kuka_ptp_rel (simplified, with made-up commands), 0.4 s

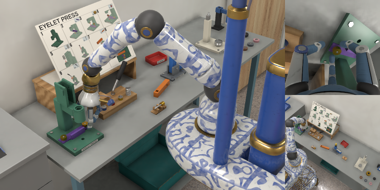R joints -39 40 -16 99 30 39 -84, 501 265 37, 3 18 -98, 4 98 18, 45, tips 0 -31 146, 27 15 146, -26 13 146. Torso joints 503. Base. Camera -543 1037 1033, 57 -60 -56, -74 -68 -2

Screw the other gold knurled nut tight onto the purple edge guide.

PTP_REL {A1 0.16, A2 -0.04, A3 0.39, A4 -0.05, A5 -0.54, A6 -0.08, A7 -1.25}
GRIP(41.3)
SET_thumb({thumb_x 0.0, thumb_y 2.9, thumb_z 0.0})
SET_index({index_x -3.0, index_y -1.5, index_z 0.1})
SET_middle({middle_x 2.3, middle_y -0.8, middle_z -0.2})
